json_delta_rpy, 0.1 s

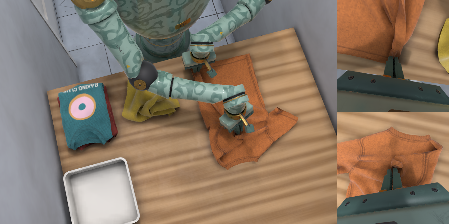R 526 4 31, 37 3 -93, 15 -99 3, 4. L 251 2 25, 2 -4 -100, -28 -96 3, 3. Base. Camera 630 -333 1302, -22 12 -97, 52 86 -1

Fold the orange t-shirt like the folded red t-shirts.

{"right": {"position": {"x": 0.7, "y": -0.1, "z": 0.6}, "rotation": {"roll": 0.0, "pitch": 0.2, "yaw": 0.6}, "grip": 0.06}, "left": {"grip": 0.01}}
